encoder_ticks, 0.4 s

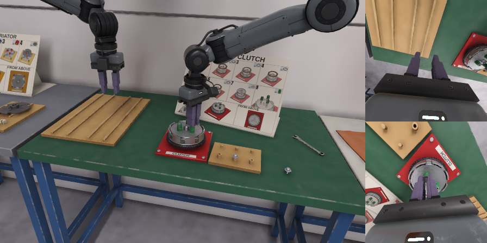R joints 6 29 -72 95 -35 -65 50, 164 -81 101, 0 -1 -100, -83 56 0, 11. L joints 7 51 -65 115 -53 -57 -54, 181 212 177, 0 0 -100, 8 -100 0, 32. Torso joints 756. Base. Camera -579 -187 488, 87 17 -46, 20 -98 3
2112,2372,1232,3125,1652,1306,2611,11,2130,2627,1309,3351,1443,1400,1429,32,756,0,0,2048

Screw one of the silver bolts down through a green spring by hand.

2084,2374,1258,3131,1691,1300,2658,0,2130,2628,1309,3352,1443,1400,1429,32,756,0,0,2048
